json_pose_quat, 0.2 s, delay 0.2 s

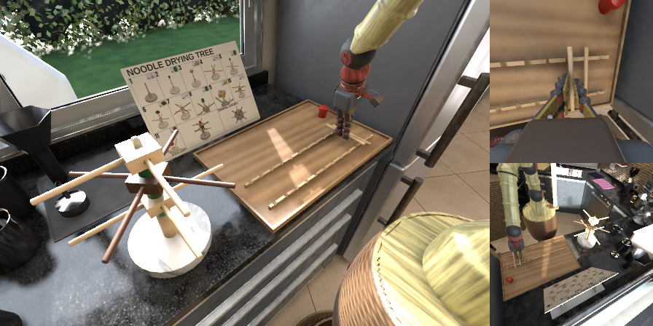R 485 -269 56, 2 -23 -97, 6 -97 23, 9. Camera 115 404 536, 61 -43 -67, -58 -81 -1
{"arm": {"position": [0.485, -0.269, 0.056], "rotation": [0.117, 0.993, 0.032, 0.007], "gripper": 0.009}}

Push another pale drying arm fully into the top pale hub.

{"arm": {"position": [0.486, -0.200, 0.123], "rotation": [0.097, 0.985, 0.144, 0.015], "gripper": 0.000}}
